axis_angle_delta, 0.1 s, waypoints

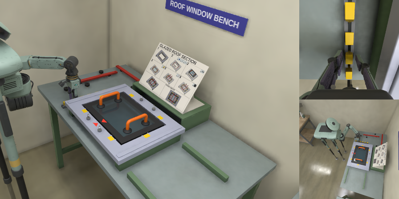R 577 85 42, 0 0 -100, -12 -99 0, 37. Base. Camera -147 -1172 953, 64 55 -53, 69 -72 8

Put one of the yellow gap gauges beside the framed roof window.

position: 0.0 0.0 -0.2
base: 0.0 0.0 0.0
